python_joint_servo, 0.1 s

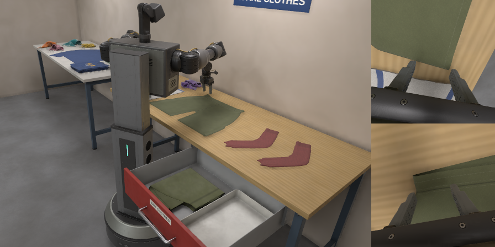R joints 93 11 -119 62 -65 5 -6, 665 -193 237, 15 -9 -98, -49 -87 0, 65. L joints 95 15 -114 124 -69 -9 76, 388 125 238, 0 0 -100, -87 50 0, 64. Torso joints 774. Base. Camera -1340 -807 968, 84 33 -44, 38 -92 4
right.servo_j([1.624, 0.187, -2.072, 1.090, -1.132, 0.091, -0.105])
right.gripper.move(0.065)
left.servo_j([1.650, 0.268, -1.991, 2.166, -1.196, -0.156, 1.334])
left.gripper.move(0.064)
torso.move(0.774)
base.move(0.000, 0.000, 0.000)

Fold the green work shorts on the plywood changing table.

right.servo_j([1.586, 0.142, -2.089, 1.001, -1.110, 0.107, -0.132])
right.gripper.move(0.062)
left.servo_j([1.610, 0.266, -2.007, 2.124, -1.185, -0.186, 1.296])
